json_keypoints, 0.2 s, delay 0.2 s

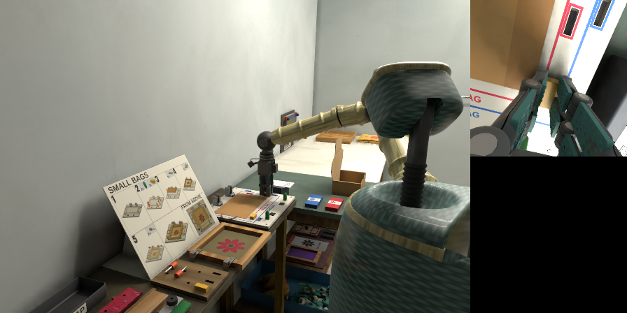R 789 -434 25, -1 0 -100, 31 -95 0, 15. Camera -182 784 595, 67 -70 -25, -72 -69 -1
{"arm": {"points": [789.5, -433.4, 145.1, 783.1, -416.9, 25.1, 794.0, -450.3, 25.1]}}

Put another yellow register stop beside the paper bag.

{"arm": {"points": [789.3, -433.5, 130.2, 784.9, -423.9, 10.2, 791.2, -443.2, 10.1]}}
